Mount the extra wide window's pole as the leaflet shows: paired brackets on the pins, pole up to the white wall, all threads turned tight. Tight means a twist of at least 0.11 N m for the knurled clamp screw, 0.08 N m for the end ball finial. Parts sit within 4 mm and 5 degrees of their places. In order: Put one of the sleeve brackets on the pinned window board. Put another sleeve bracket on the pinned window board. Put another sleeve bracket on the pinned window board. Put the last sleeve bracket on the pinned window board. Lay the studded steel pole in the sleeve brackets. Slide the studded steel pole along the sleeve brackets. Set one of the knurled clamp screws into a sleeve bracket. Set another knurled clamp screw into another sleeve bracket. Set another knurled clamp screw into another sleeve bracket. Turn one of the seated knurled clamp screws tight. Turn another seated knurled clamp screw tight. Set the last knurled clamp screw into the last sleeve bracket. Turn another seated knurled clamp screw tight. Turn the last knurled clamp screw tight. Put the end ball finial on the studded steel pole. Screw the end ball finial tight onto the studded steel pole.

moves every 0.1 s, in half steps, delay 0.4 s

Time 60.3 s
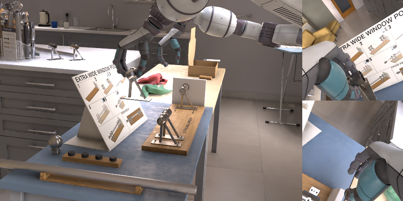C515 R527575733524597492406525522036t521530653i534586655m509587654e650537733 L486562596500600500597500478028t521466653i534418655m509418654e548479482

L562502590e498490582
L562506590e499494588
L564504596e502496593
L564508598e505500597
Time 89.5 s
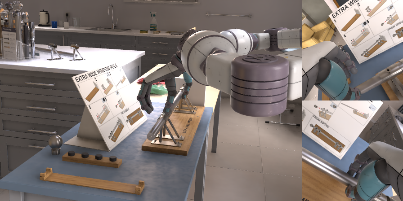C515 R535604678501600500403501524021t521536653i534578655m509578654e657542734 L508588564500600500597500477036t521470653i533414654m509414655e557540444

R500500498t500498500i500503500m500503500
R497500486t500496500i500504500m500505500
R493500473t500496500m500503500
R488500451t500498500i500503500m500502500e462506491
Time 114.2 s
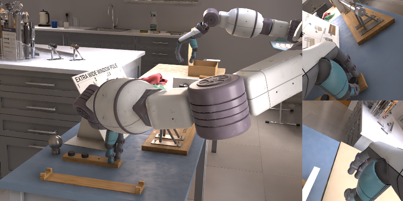C515 R548574754501600500409501542036t521529653i534586655m509586655e684532728 L471624546501600507477507403016t521461653i533425654m509423655e536551439

L500484500m500503499
hold
Lt501494499i500504500
hold
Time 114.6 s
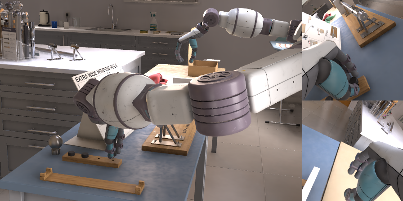C515 R548574754501600500409501542036t521529653i534586655m509586655e684532728 L471620546501600507477507403016t521460653i533425654m509424654e536549438

L500498502i500504499
L504490507t501493498
L508480519
L516462540
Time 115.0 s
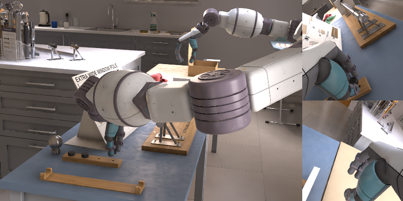C515 R548574754501600500409501542036t521529653i534586655m509586655e684532728 L471618546501600507477507403016t521461653i534425655m509424654e536548438

L526448560
L533440577
L539442586e474488532
L540450590e472490536
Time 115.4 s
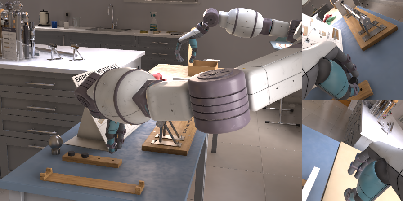C515 R548574754501600500409501542036t521529653i534586655m509586655e684532728 L472615549501600507477507403016t521460653i534425654m509424654e536548438

L540456590e470490543
L541462594e469496549
L544466597e468498553
L544468601e467498559
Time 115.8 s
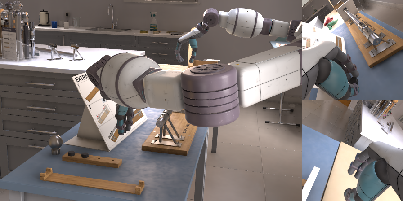C515 R548574754501600500409501542036t521529653i534586655m509586655e684532728 L479604565501600507477507403016t521460653i534425654m509424654e532546443

L547468605e466496566
L547470605e467496570
L547474605502500500500e468496574
L547478605e468496578
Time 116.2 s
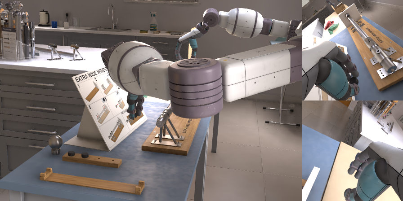C515 R548574754501600500409501542036t521529653i534586655m509586655e684532728 L487596584501600507477507403016t521460653i534425654m509424654e525544453

L547478605e471496581
L546480601e474494585
L544482597e478494584
L544486599e480494587
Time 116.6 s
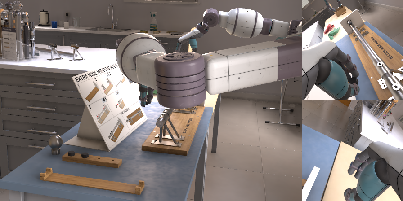C515 R548574754501600500409501542036t521529653i534586655m509586655e684532728 L497590606501600507477507403016t521460653i534425654m509424654e518543468

L547484603e484494593
L547484605e486492596
L547488607e491492600
L547490607e495494601
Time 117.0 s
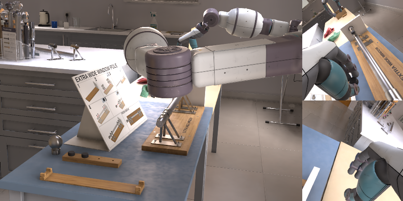C515 R548574754501600500409501542036t521529653i534586655m509586655e684532728 L506587627501600507477507403016t521460653i534425654m509424654e512542485

L550490608e500494604
L550494608e504494605
L548494609e510494604
L548496609e515492607
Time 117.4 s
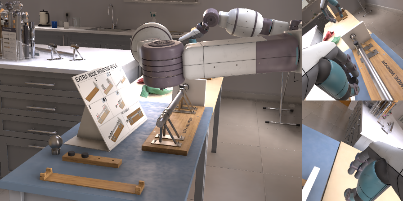C515 R548574754501600500409501542036t521529653i534586655m509586655e684532728 L515584649502600507477507403016t521460653i534425654m509424654e509541505

L550498608e520494604
L550504608e527498605
L547504607504500501500e530498602
L544510601e533500597
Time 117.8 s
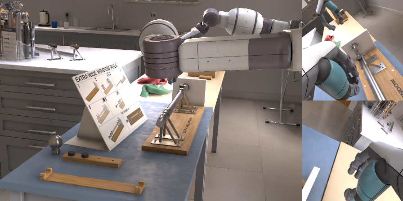C515 R548574754501600500409501542036t521529653i534586655m509586655e684532728 L525582671502600507477507403016t521460653i534425654m509424654e509539528

L541516594
L534524581
L527530564i499504499
L516526538
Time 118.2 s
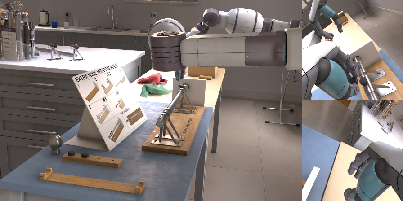C515 R548574754501600500409501542036t521529653i534586655m509586655e684532728 L534583691502600507477508403016t521460653i534425654m509424654e514538550

L505520517
L498512502
hold
hold
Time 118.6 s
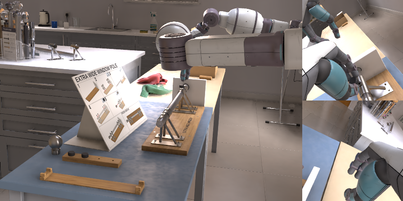C515 R548574754501600500409501542036t521529653i534586655m509586655e684532728 L542588710502600508477508403016t521460653i534425655m509424654e522540567

hold
L500502500
L500504500
L500506500
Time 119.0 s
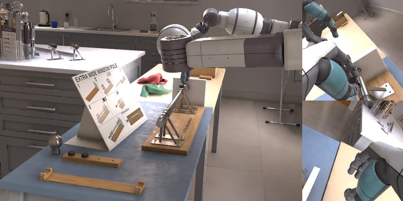C515 R548574754501600500409501542036t521529653i534586655m509586655e684532728 L542590711501600509477509403016t521460653i534425655m509424654e523542569

L500508500500500498500
L500510500
L500512500
L500510500
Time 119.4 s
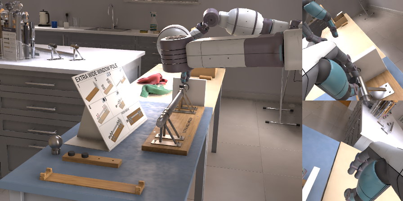C515 R548574754501600500409501542036t521529653i534586655m509586655e684532728 L542590711501600509477509403016t521460653i534425655m509424654e523542569

Le500494500
L500502500
hold
hold
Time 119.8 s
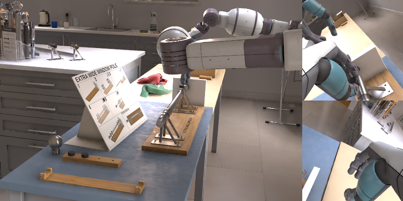C515 R548574754501600500409501542036t521529653i534586655m509586655e684532728 L542592711502600509477509403016t521460653i534425655m509424654e523544569

hold
R499496496500492500500t500501500i500498500m500498500 L500502500
R498492490500482500500i500499500m500499500 L500504500t501495499m500502499
R498486482500468500500t500507499i499496499m500497499 Lt500498500i500501500m500501500
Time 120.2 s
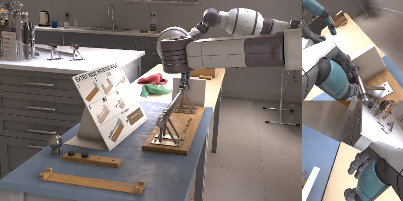C515 R548574754501600500409501542036t521529653i534586655m509586655e684532728 L542593711502600509477509403016t521460653i534425655m509424654e523543569

R497482474500454502500t500501500i500498500m500498500 Lt500501500i500499500m500499500
R494482469498446502500i500499500m500499500
R493484463498442500500t501508499i500496499m499496499 Lt500501500i500499500m500499500
R492488459498438500500t500500501i500499500m499500500 L502494498t500501500i500499500m500499500
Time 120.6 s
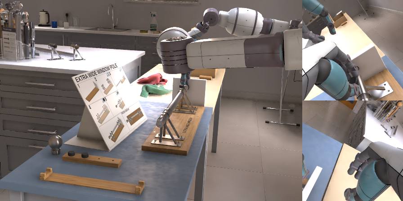C515 R548573752501600500406501534034t522530653i534585655m509585655e684532728 L542593711502600509477509403016t521461653i534425655m509424654e523543569

R492490457498436500500t500502500i500499500m500499500 L500484492t500503500i500496500m500496500
R492492457498434500500t499497501i500501501m500502501e462506501 L499470472t500505500i500493500m500494500
R493494454498434500500i500501500e454502503 L494464448i500494500m500494500
R493496453498434500500m500501500 L488466419m500497500
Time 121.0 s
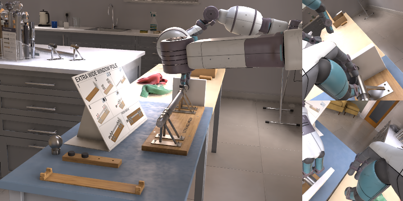C515 R547570746500600500400500496026t522535653i534582654m509581654e682532728 L542593711502600509477509403019t521462653i534424655m509423654e523543569

R490498451498436500500 L480474398t501501500m500501500e459488406
R489500455498438500500 L473480393m500502500e462486397
R492502457498440498500 L467488396e468492400
R493508456498438498500 L463498395e472500399
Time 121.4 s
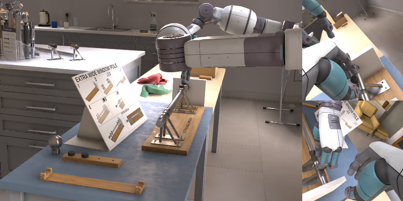C515 R546568737499600499412499452028t521534653i534582655m509583655e675533728 L542588704502600509477509403030t521466653i534417655m509416655e520541564

R492506457498436498500 L455494395
R491510455498434498500 L450496392
R491510453500432498500 L448498392e487502394
R491512453500432498500 L446500392e492498398
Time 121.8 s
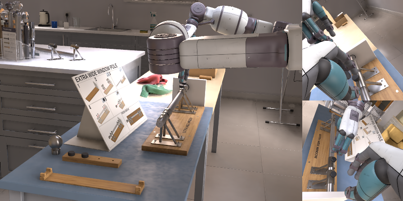C515 R545568728498600498441497419029t521533654i534583654m509583654e664535728 L537584682501600509477509403029t521467653i534417655m509417655e512539543

R491514455499434496500 L445502395498502500500e498502394
R492516459499436496500 L445504395e503506400
R492518461500438498500e435494482 L443506395e507504401
R492520459500438498500e442472485 L438508394498500498500e511504402
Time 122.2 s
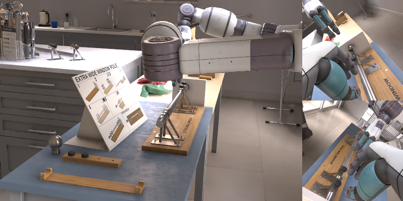C515 R543570719499600496485496401029t521533654i534583654m509583654e650538726 L527583660501600509477509403029t521467653i534417655m509417655e509540521

R492522459500436498500e444454484 L439508396e514504406
R492524459502434498500e444442484 L440510400
R493526463502434498500e448430482 L441510406498500500500
R493528467500434498500e445426478 L439512406
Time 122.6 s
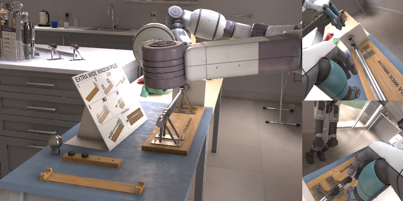C515 R542573710501600495529495405029t521533654i534583654m509583654e636538722 L516584638501600509476509403029t521467653i534417655m509417655e509540499

R494530471500436498500e448428475 L436514402
R497534472500438498500e452442475 L434520401
R495534474500440498500e456452474 L432518403
R496534478500442498500e460452473 L433518407
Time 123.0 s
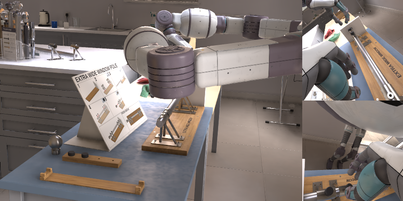C515 R540579702504600496569494428029t521533654i534583654m509583654e625527719 L504586617501600508476508403029t521467653i534417655m509417655e513541480

R497536484500446498500e467470478 L433526409
R498526490500458500500e477486486 L434528411
R499516494502472500500 L432528413
R499508496502486500500 L430532416
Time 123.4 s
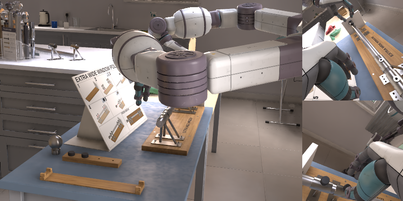C515 R539586697506600497593493465029t521533654i534583654m509583654e616514714 L490589597501600508477509403029t521467653i534417655m509417655e519542465

L431536420
L432540424e509506486
L431542430e505504493
L430550434
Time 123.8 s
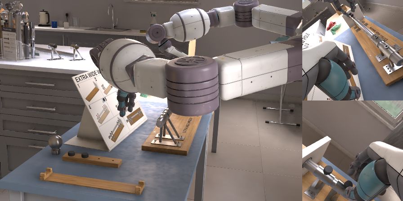C515 R539591695508600499599492491029t521533654i534583654m509583654e611510710 L476595579501600508476509403029t521467653i534417655m509417655e524544456

L429560441
L431564450
L439562461496500501500
L456550474
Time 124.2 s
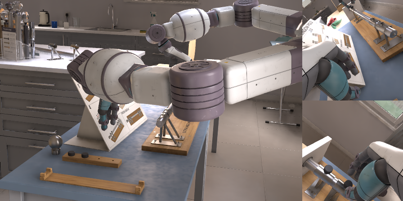C515 R539591695508600499599492492029t521533654i534583654m509583654e611510710 L462603563501600508476509403029t521467653i534417655m509417655e526546452

L473532487
L487514496e497498507
hold
L500498500
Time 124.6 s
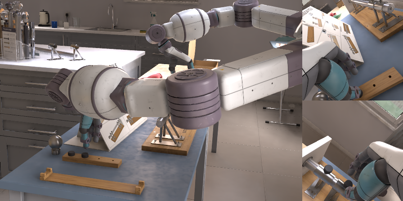C515 R539591695508600499599492492029t521533654i534583654m509583654e611510710 L449616553502600508476508403029t521467653i534417655m509417655e525551456

hold
L500504500
L500512500
L500524500
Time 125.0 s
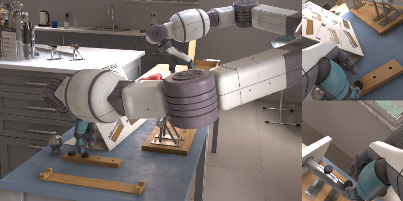C515 R539591695508600499599492492029t521533654i534583654m509583654e611511710 L446618552501600507477507403029t521467653i534417655m509417655e524552458

L502530500
L502528500502498502500t500498500i500502500m500502500
L500518500t500495500i500506500m500505500
L500508500500500500500m500505500
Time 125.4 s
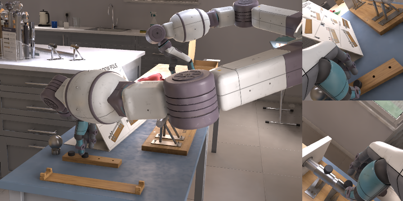C515 R539591695508600499599492492029t521533654i534583654m509583654e611511710 L446620552501600507477507403029t521467653i534417655m509417655e524553458

L500500500t500495500i500506500m500505500
Lt500495500i499501500m500505500
Lt500495500m500505500
Lt500498499i499503499m500501499
